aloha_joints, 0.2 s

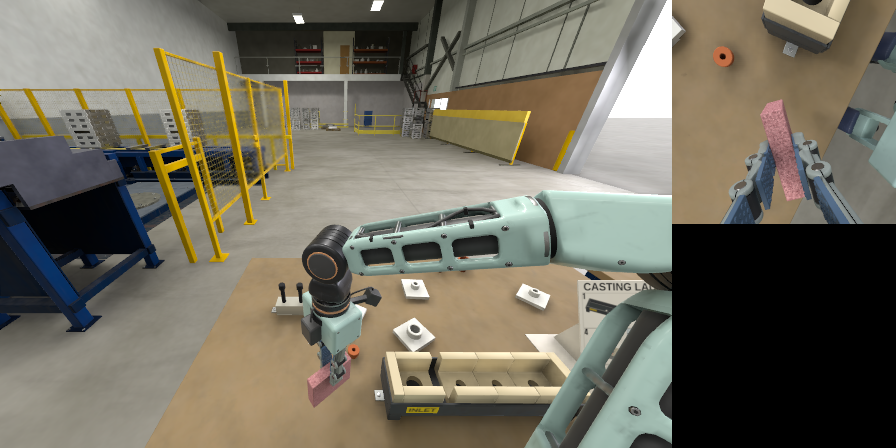R joints -116 -36 -65 132 -35 69 122, 280 145 182, -1 1 -100, -80 -60 0, 21. Torso joints 336. Base. Camera 11 135 651, 89 0 -46, 0 -100 0
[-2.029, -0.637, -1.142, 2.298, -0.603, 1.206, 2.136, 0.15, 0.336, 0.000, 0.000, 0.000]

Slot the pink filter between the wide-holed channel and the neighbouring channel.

[-1.968, -0.746, -1.136, 2.283, -0.684, 1.307, 1.939, 0.09, 0.335, 0.000, 0.000, 0.000]
